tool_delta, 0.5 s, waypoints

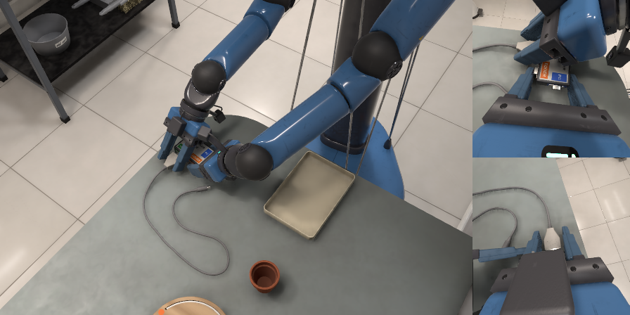R -200 936 646, -46 74 -49, -73 0 69, 43. L -119 938 646, -53 68 51, 69 0 72, 67. Camera 958, -4 82 57, 100 5 0

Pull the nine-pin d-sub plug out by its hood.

R503501502500500500457 L500501500500500500490
